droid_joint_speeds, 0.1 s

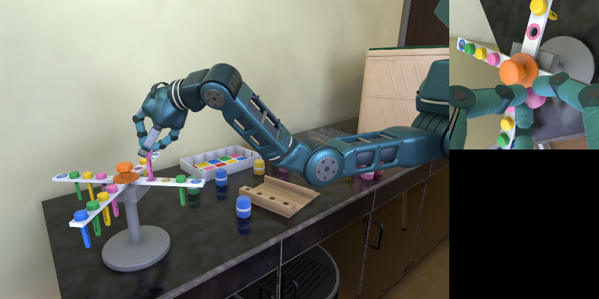R joints -80 80 58 -46 -70 -151, 337 653 281, 51 37 -78, -63 -46 -63, 11, tips 0 -6 146, 16 9 151, -15 9 151. Torso joints 336. Base. Camera -303 754 475, 86 -40 -32, -43 -90 -4

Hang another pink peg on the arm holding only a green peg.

[0.00, -0.09, 0.05, -0.01, 0.03, 0.03, 1.00, 0.000, 0.000, 0.000, 0.000, 0.000, 0.000, 0.000, 0.000, 0.000, 0.000, 0.000, 0.000, 0.00]
